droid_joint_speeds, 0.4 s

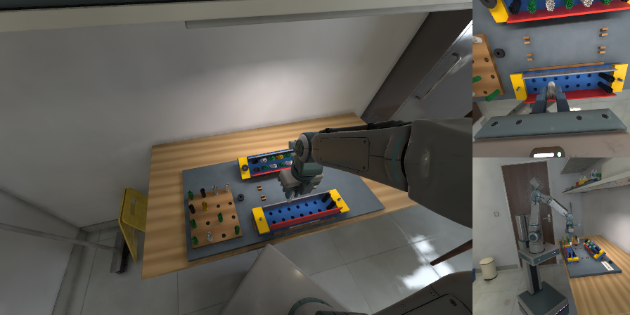R joints -37 5 6 129 -1 46 -9, 312 239 150, 0 0 -100, 80 -60 0, 16. Torso joints 484. Base. Head 40 50. Camera -18 199 671, 49 41 -77, 64 -77 0

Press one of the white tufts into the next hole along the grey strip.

[0.35, 0.15, -0.22, -0.14, 0.02, -0.02, -0.59, 1.00, 0.000, 0.000, 0.000, 0.000, 0.00, 0.00]
